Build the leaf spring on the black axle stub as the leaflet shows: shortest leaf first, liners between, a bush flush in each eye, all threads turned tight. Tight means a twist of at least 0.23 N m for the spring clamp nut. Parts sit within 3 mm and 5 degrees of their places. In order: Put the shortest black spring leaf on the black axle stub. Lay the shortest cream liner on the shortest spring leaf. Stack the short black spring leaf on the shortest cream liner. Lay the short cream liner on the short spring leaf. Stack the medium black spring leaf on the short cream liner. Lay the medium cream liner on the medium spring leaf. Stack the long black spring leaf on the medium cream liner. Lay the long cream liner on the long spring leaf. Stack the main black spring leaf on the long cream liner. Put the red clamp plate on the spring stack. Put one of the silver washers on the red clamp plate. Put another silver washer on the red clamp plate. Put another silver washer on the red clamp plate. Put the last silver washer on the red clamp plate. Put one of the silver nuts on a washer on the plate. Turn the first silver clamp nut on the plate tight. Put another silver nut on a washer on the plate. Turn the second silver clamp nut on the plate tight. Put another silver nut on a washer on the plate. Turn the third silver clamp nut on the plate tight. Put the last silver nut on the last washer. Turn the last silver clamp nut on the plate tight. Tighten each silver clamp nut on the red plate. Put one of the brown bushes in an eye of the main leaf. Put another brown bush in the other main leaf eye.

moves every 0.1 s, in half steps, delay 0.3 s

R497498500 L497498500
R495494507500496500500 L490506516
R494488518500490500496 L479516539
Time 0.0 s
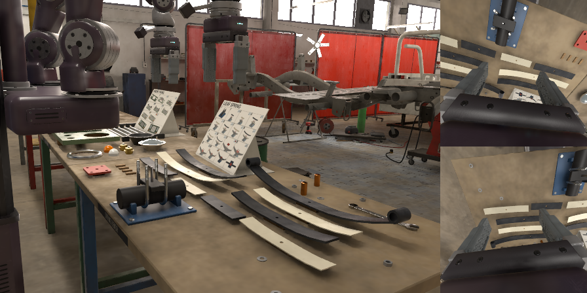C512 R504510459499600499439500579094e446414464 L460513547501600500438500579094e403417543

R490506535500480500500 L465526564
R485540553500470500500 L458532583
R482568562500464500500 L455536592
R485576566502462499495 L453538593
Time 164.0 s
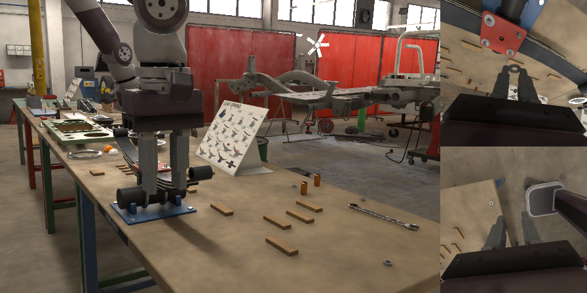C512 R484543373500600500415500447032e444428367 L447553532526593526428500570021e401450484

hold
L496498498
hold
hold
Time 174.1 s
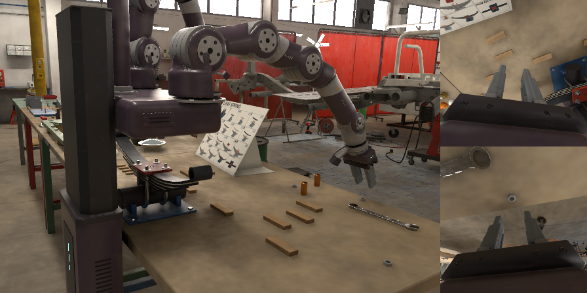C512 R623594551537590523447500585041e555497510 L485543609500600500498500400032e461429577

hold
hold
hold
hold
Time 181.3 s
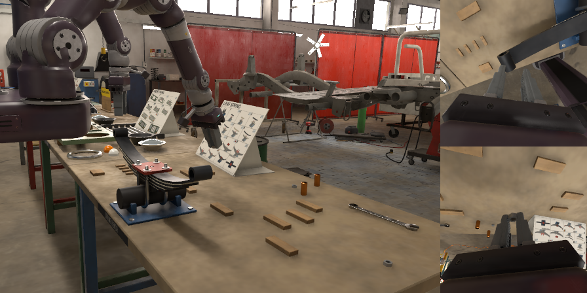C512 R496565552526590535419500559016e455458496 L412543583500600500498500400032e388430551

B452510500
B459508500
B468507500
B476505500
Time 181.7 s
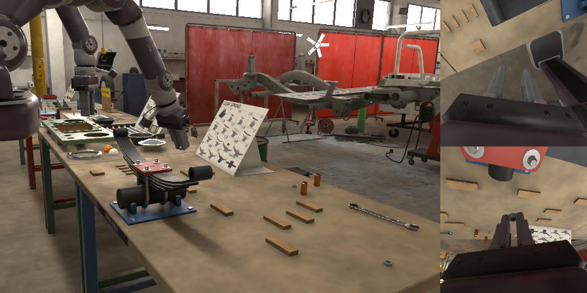C512 R469565542526590535419500559016e426458486 L385543574500600500498500400032e359430541

B485503500
B494501500
hold
hold
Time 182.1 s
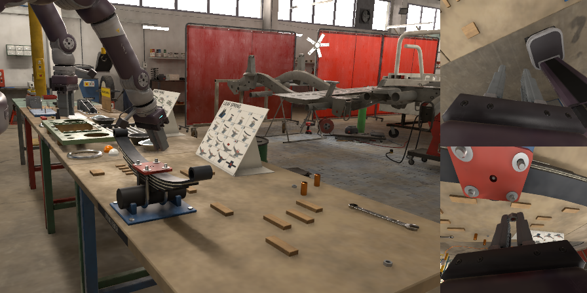C512 R457565538526590535420500559016e415458482 L373543569500600500498500400032e348430537

hold
hold
hold
hold
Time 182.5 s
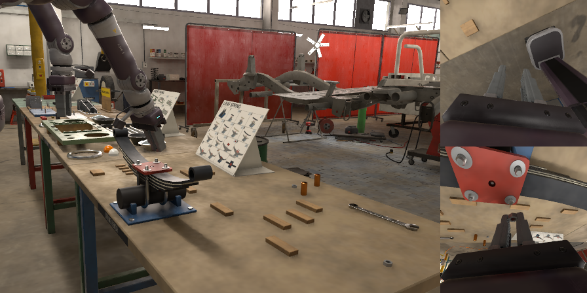C512 R457565538525590535419500559016e415458482 L373543569499600500498500400032e348430537

hold
hold
hold
hold
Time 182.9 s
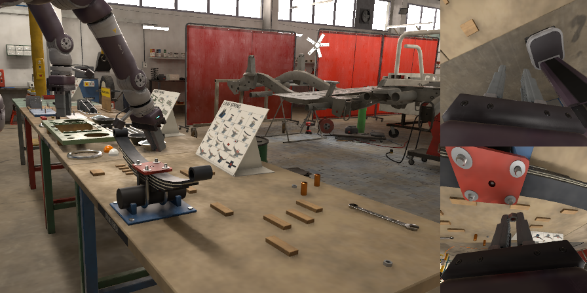C512 R456565538526590535419500559016e415458482 L372543569500600500498500400032e348430537

hold
hold
hold
R496508493
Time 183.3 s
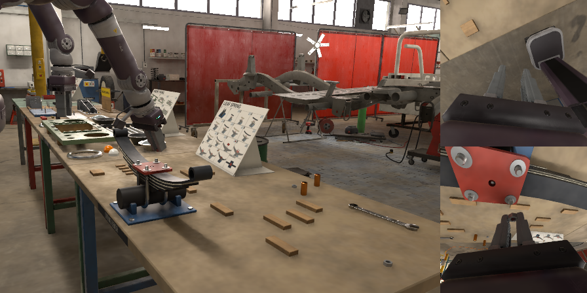C512 R457565538526590535420500559016e415458482 L373543569500600500498500400032e348430537

R492516488
R491522487
R492520488
R495512491
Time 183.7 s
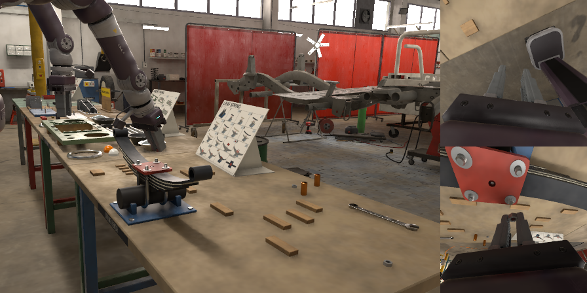C512 R456565538526590535419500559016e415459482 L373543569500600500498500400032e348430537

hold
hold
R499502498
R499506498
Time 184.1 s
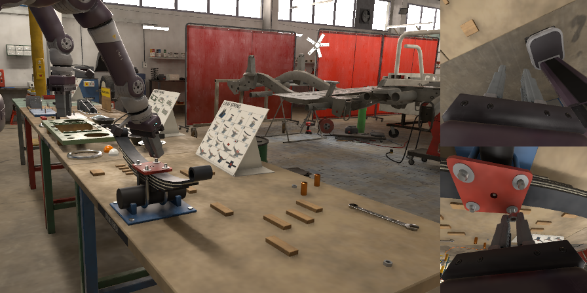C512 R455570536526590535419500559016e416460483 L373543569500600500498500400032e348430537

R500510497
R500510497
hold
hold
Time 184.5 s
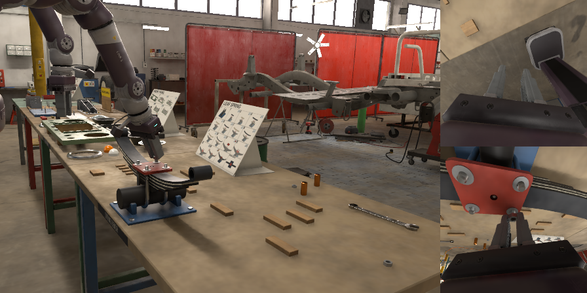C512 R455571536526590535419500559016e416461483 L373543569500600500498500400032e348430537

hold
R500502497500500500510
hold
hold
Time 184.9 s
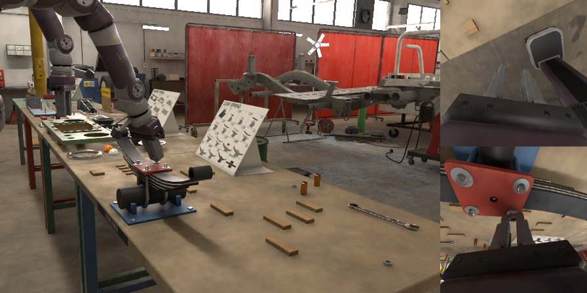C512 R455572536526590535420500559016e416462483 L373543569500600500498500400032e348430537

hold
R499498498500500500500
R497498497491500505500e508498512 Le500500500
R497500497484500512500
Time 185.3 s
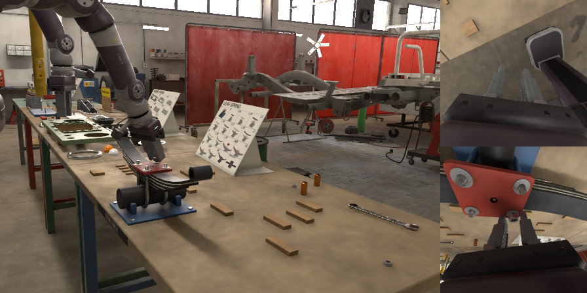C512 R455572536525590534420500559026e416462483 L373543569500600500498500400032e348430537

R497500497476500518500
R496502495471500522500
R495500494468500525500
R495498494470498523500
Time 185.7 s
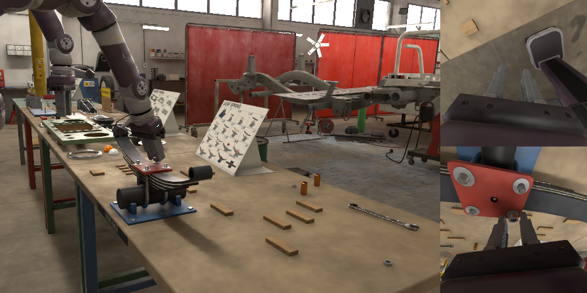C512 R455572535520594527420500559026e417462485 L373543569500600500498500400032e348429537

R496498495476488518500
R498498494484476512500
R499500496490468506500
R499500496496464501500
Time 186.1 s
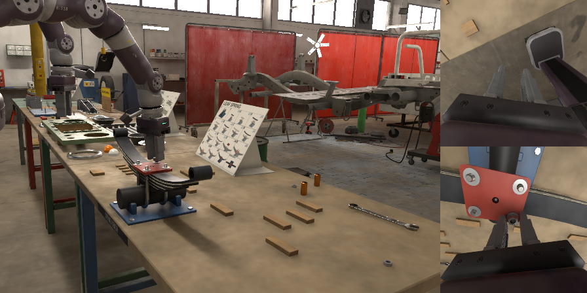C512 R454573535503600504418500557026e420470489 L373543569500600500498500400032e348430537

R497500497500460500500
R499498498500458500500
R500498497500448500500
R500498497500436500500
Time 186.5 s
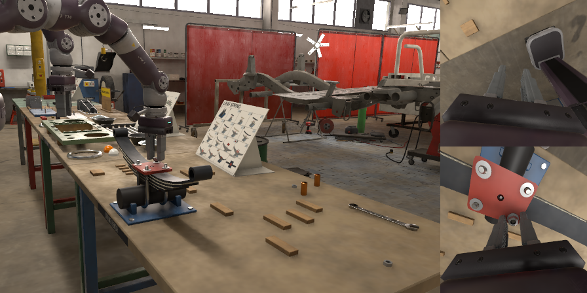C512 R454573534500600500406500534026e421472490 L373543569500600500498500400032e348430537

R500498497500424500500
R499498498502418499500
R499498498502414499500
R497498497502412499500
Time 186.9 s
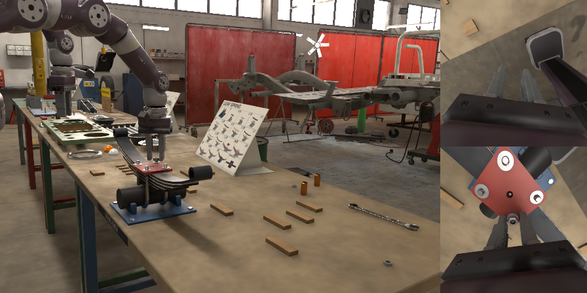C512 R454573534499600499400499490026e421473490 L373543569500600500498500400032e348430537

R499500496500412500500
R500498497500412500500
R500498497500414500500
R499498498502416499500
